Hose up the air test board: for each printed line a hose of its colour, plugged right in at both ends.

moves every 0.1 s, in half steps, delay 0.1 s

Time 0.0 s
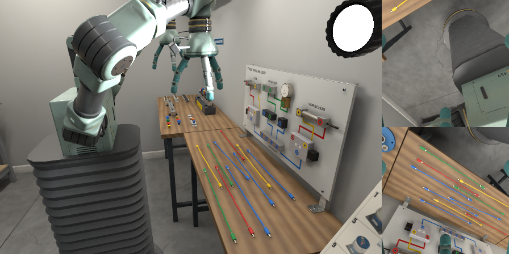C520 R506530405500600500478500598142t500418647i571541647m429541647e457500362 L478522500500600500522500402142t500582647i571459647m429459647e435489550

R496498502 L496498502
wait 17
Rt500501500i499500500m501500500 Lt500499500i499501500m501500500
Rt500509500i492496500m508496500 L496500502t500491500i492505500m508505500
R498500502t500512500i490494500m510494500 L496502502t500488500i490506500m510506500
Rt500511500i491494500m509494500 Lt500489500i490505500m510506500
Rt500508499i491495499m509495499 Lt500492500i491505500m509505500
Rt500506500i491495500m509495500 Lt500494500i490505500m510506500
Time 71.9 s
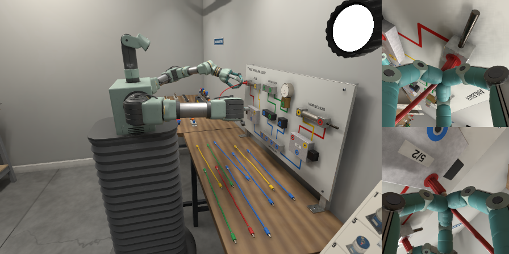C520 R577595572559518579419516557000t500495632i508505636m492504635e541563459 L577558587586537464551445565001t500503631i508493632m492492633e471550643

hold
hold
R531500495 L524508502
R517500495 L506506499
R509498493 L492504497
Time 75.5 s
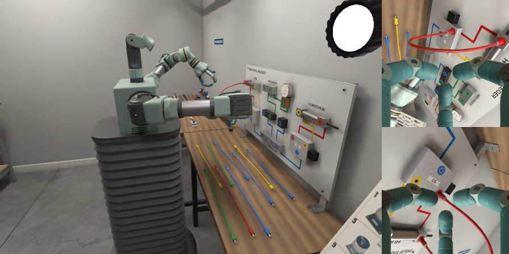C520 R563599540569542559431514571021t500482633i516509633m484509633e540554442 L533556578569572494548461579020t500518632i516491633m484491633e458528643

R492530399478526525500e489458468 L485578419512468538500
R494528400478526525500e487460468 L487586417514466537500
R496530400478526525500 L483590418515464535500
R498532396478526525500 L478596422518464529500
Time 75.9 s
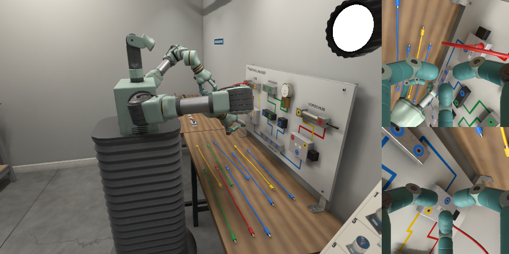C520 R562605524570558542440515578021t500482633i516509633m484509633e539547436 L531570566551585510541466585020t500518632i516491633m484491633e474513628

R502534395478526525500 L471602425518462525500
R507538394478526525500 L468612432521460522500
R509540392476528526500 L467620440522458518500
R511542392476528526500 L469628451522458514500
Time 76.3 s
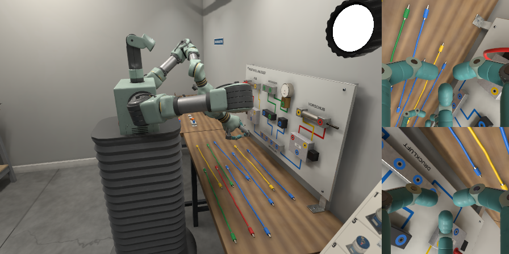C520 R563612506565572524449518584021t500482633i516509633m484509633e536543429 L527587554534590528527462588020t500518632i516491633m484491633e492506604

R515542395476528526500 L474632457520458511500
R516544399476528526500 L481636467519458509500
R519544404476528526500 L492638472515460506500e576600389
R522544410476528526500 L508638477511464506500
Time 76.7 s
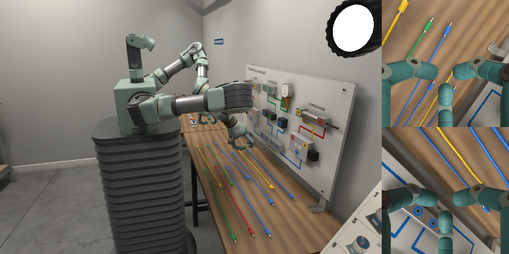C520 R566619488556583504460523589021t500482633i516509633m484509633e534541423 L523609548518587545509453588020t500518632i516491633m484491633e507511578

R528544415475528528500 L525636482505470505500
R531544422475530528500 L553620488501476504500
R532544426475530528500 L582602497497478506500
R532542436476528526500 L606574507495480505500
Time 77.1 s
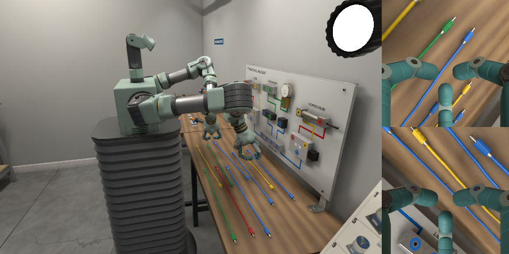C520 R571627474542589484470530591021t500482633i516509633m484509633e534541422 L528631545507586551496449586020t500518632i516491633m484491633e517530566

R532538448476526525500 L625548516495482507500
R535536461476524525500e523540548 L637526520493486509500e516590517
R535534471478524523500e525548557 L641512520493488509500e513598508
R531530481480524521500e524548563 L628506522495490507500
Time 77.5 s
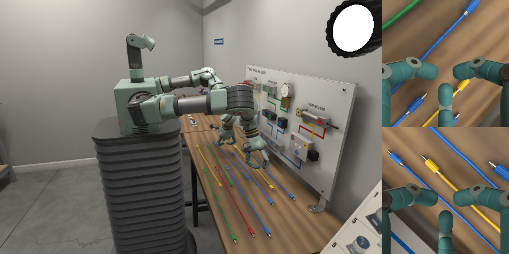C520 R577634464525591466479539590021t500482633i516509633m484509633e536544428 L548639547498587549489451587020t500518632i516491633m484491633e521544567

R528524490483520518500 L608502521
R521518495486516514500 L580498517498496502500
R516510501490512511500 L559496511
R508506501 L534496505
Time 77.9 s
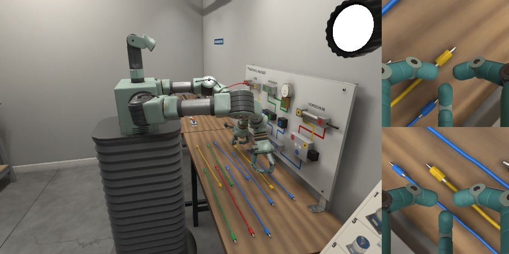C520 R582639462511589456485546588021t500482633i516509633m484509633e539550437 L566640550493588547487453587020t500518632i516491633m484491633e522557566

L515496504
hold
R498498502498500500500
hold
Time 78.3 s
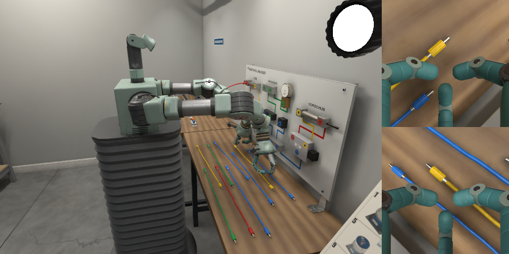C520 R582640462509588454486547587021t500482633i516509633m484509633e540552440 L569640551493588547487453587020t500518632i516491633m484491633e522559563

hold
R498496502500500500500
hold
L495496503
L495496505
hold
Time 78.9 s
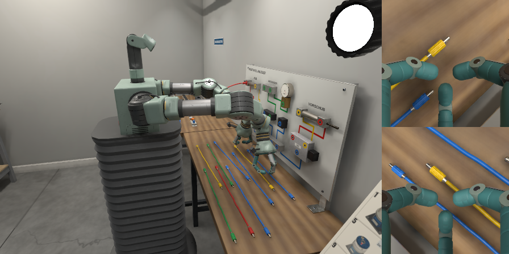C520 R582640462508588454486547587021t500482633i516509633m484509633e540552440 L569640551493588547487453587020t500518632i516491633m484491633e522559564

hold
hold
hold
R497508493500498500500t500502499i498499499m502499499 L488502498500498500500t500499500i498501499m502501499
R498520488500496500500t500506497i493496496m507496496 L479508493500496500500t500495497i493504495m507504495
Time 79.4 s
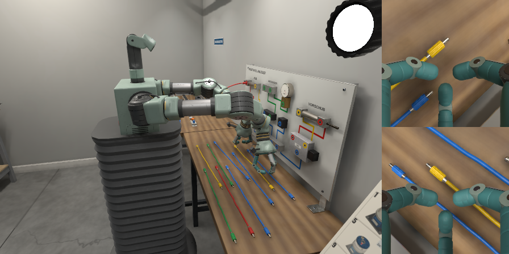C520 R583640462509588454486547587021t500482633i516509633m484509633e540552440 L569640551493588547487453587020t500518632i516491633m484491633e522559564

R499534482500492502500t500503498i497498498m503498498 L476518488500492500500t500499499i497502498m503502498
R499540480500492502500t500506497i492495495m507495496 L476528488500492500500t500495497i493504495m507504495
R499542482t500498501i502501502m498501502 L481538491500492500500t500500501i500500501m500500501
R498540486500496500500t500498502 L486544496t500496499i496502498m504502498
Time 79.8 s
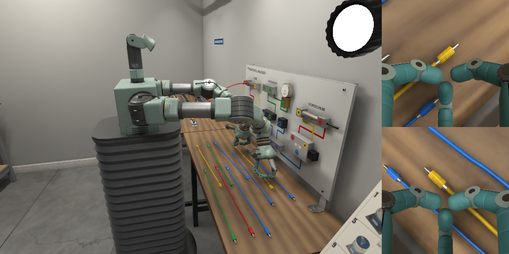C520 R583645459509588454482547586008t500487630i510505629m490506629e540556439 L566644549491588546484453587008t500514630i510494629m490494629e522560563

R499530494 L492538499t500502503i505497504m495497504
R498520498 L494532501t500502502
L496518501
R496504501m499500501 L496512501
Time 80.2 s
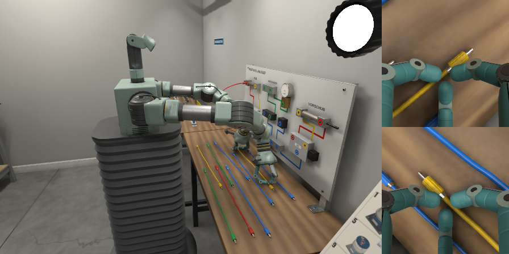C520 R583651458510588454481547586015t500484632i513508632m487508632e540560438 L565650549490588546482453586014t500515632i513492632m487493632e522565562

hold
hold
hold
hold
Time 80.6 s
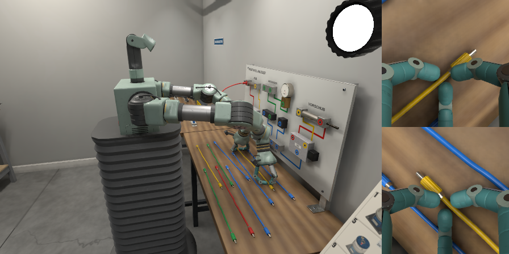C520 R583651458510588454481547586015t500484632i513507632m486507632e540561438 L565651549490588546482453586015t500516632i514492632m486492632e522567562

Lt500501501
Rt500502501i498499501m502500501 Lt500498501i498501501m502501501
R498500500t500505500i496498500m504498500 Lt500495501i496502501m504502501
R498502500m504498500 L498502502t500495500i496502500m504502500
Rt500504500i495498500m505498500 Lt500495500i495502500m505502500
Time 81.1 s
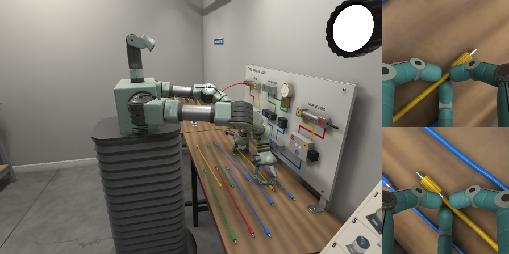C520 R583651458510588454481547586009t500488632i511506633m489506633e540561438 L565651548490588546482453586010t500512633i512494633m488494633e522567561

Rt500504500i496498500m504498500 Lt500495500i495502500m505502500
Rt500499500i496498500m504498500 L495502503t500501500i496502500m505502500
Ri499500500m505497500 Lt500501499i495503499m501501499
Rm506497499 Lt500496498i496503497m504503497
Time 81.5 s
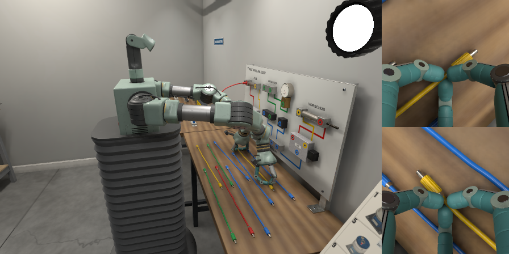C520 R583651458510588454481547586006t500488633i510505634m491505634e540561438 L565651548491588546482453586006t500511634i509495634m490495634e522567561

Rt500504499i495498497m504498497 Lt500487492i486508488m515508488
R496500499t500512493i484492488m514493487 L497498504t500480485i478512477m523512477
R496496501t500519486i476488477m522488476 L496496501t500477481i474515471m527515471
R497482504t500522482i473486471m525486471 L498482498i475514473
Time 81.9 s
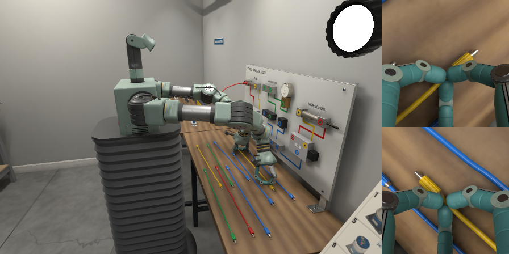C520 R583651458510588454481547586004t500489633i510504633m493504633e540561438 L565651548491588546482453586003t500510633i507496632m491496632e522567561

R497466508i473486472 L499466496m527514473
R496448510t500521481i473486473m525487474 L499448494t500478480
R494438511 L497438493
R496440510t500521480 L497444495t500478479i474513474m526513474
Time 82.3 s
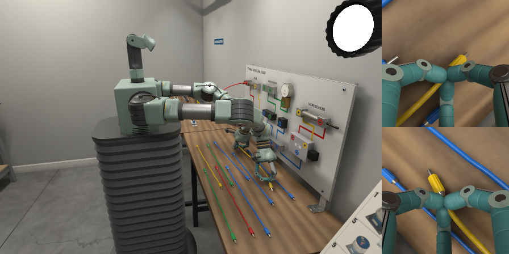C520 R583646459510588454481547586001t500490634i508502631m493502631e540558438 L565646547490588546482453586001t500509634i508498631m492497631e522564561

R495454507i474488474 L496454497
R497470506 L496472497
R497484504 L498484500i474513473m526513473
Rt500521480
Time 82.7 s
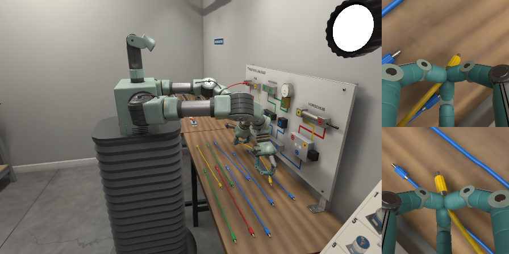C520 R583640460510588454481547586001t500490634i508502631m493502631e540553437 L565640547491588546482453586000t500509634i508498631m492498632e522558562

Ri473487474
Rm526487474
hold
Ri473487473
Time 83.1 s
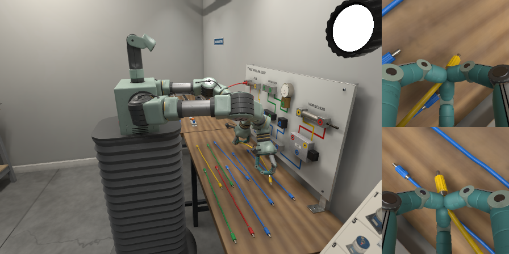C520 R583639460510588454481547586001t500490634i508502632m493502631e540552437 L565639546490588546482453586000t500509634i508498631m492498632e522558562

Rt500522479
R495496503
R495496505m527487473
hold
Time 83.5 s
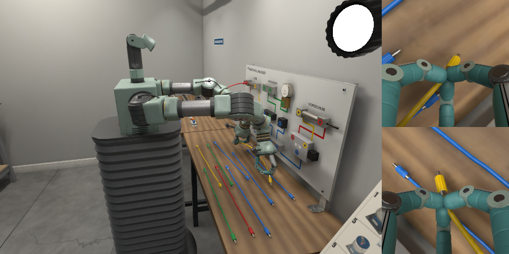C520 R583639460510588454481547586001t500490635i508502632m493501632e540552437 L565639546490588546482453586000t500509634i508498631m492498632e522558562

hold
Rm527487472
R498496502i472487472
hold
R496496501500498498500t500523478 L492494501
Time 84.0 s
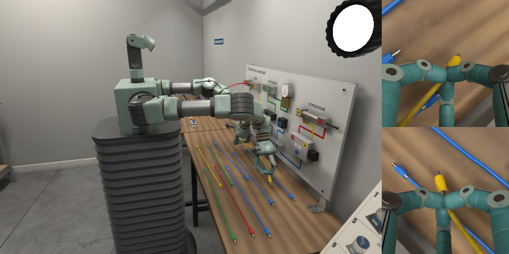C520 R583639460510588454481547586001t500490635i508502632m493501632e540552438 L565639546490588546482453586000t500509634i508498631m492498632e522558562

R491494503503496492500 L482488499501506496500
R485490504509494483500 L466480497501510492500
R477484506516490474500 L446474494504518488500e498450524
R470476513519486467500 L428472493506522487500e494438525
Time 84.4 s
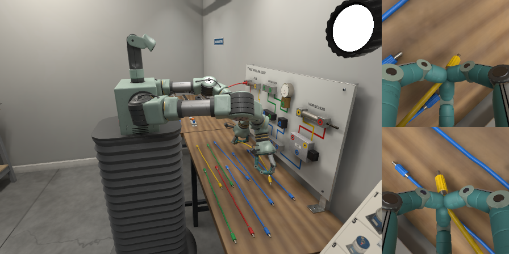C520 R582639461514589456481546587001t500491635i508502632m493501632e539551436 L564638546493588547484453587000t500509634i508498631m492498632e522556564

R464472525524484463500i472487471 L414472490506526485500
R460470536524482461500 L409478490506528485500
R462466547526482462500 L408482492506528485500
R467464556524482461500 L414480492506528485500
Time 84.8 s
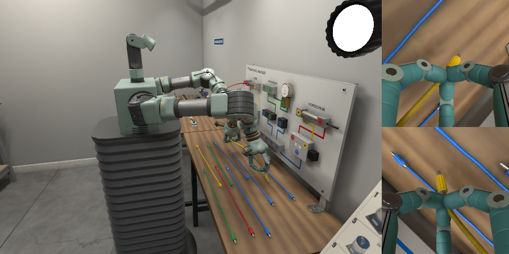C520 R578635464534589469482539590001t500491635i508502632m493501632e536548425 L552634544507586550491451586000t500509634i508498631m492498632e521545567

R474462565524484461500 L426472496507528483500
R482460572524484461500 L441462499507528483500
R491460582527482460500 L461448502507528483500
R498458587525482459500 L477436504506528485500
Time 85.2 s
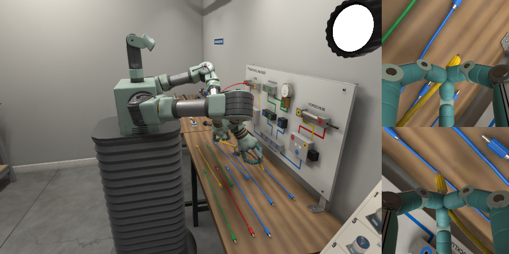C520 R574630474555582485480530593001t500491635i508502632m493501632e534547421 L540630543523583551500447585000t500509634i508498631m492498632e519536566

R503458594525482459500 L493422509509528483500t500478479
R507454598525482459500 L504414511509526483500
R506454600524482461500e516528541 L512408512507526483500e474438526
R504454602524482461500e517530545 L514406514507526483500e472442536
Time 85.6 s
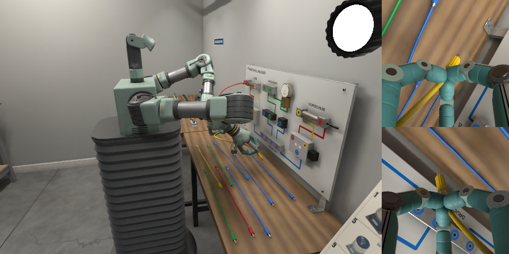C520 R575623489572569503476521595000t500491635i508502632m493501632e536551424 L539619543539578550509443582000t500508635i508497631m492498632e516525566

R498456601524482461500e517534545 L516404515507528483500
R492456600527482460500e516544549 L518402515507528483500
R482456598527482460500e514548555 L518402515509528483500
R475456595527482460500 L518402515509528483500
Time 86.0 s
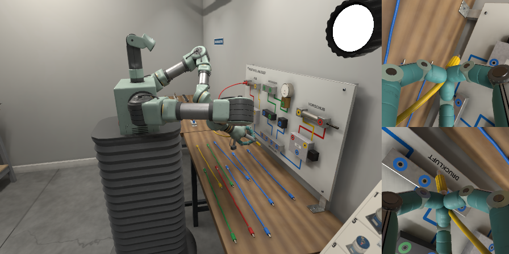C520 R575616505584551519470513595000t500491635i508502632m493501632e538556432 L542604545553571545516439578000t500508635i508497631m492498632e510515571

R467458594525482459500 L518404515509528483500
R465460592525484459500e509558560 L520402515507528483500
R464462589525484459500e506556562 L520404515507528483500
R468462586525484459500e504546561 L520404515507528483500
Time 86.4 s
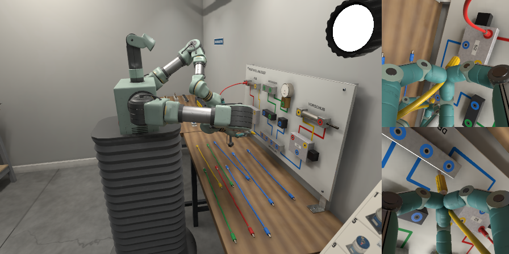C520 R571608521590527534463506593000t500491635i508502632m493501632e540565441 L546588547566564539522434572000t500508635i508497631m492498632e504507580

R473464583525482459500e501542559 L520406515507528481500
R482466578525482459500e501530559 L524408514507528481500
R490472573525482459500e499526559 L528416515507528481500
R503474571524484463500e499518559 L540424514507528483500
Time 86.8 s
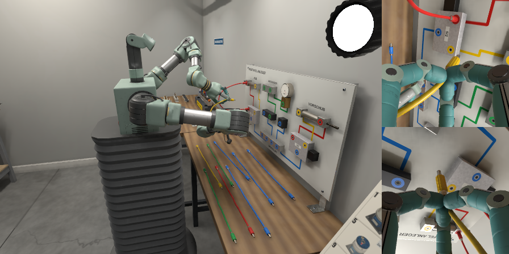C520 R567602535590501544456502590000t500491635i508502632m493501632e540573451 L550573550578556530526429565000t500508635i508497631m492498632e497503591

R517474572519486471500e499504559 L562434518507530481500
R526474567511490480500e501488557 L580446519507530481500
R528478553 L588464518507526483500
R525484536 L580478517506520487500
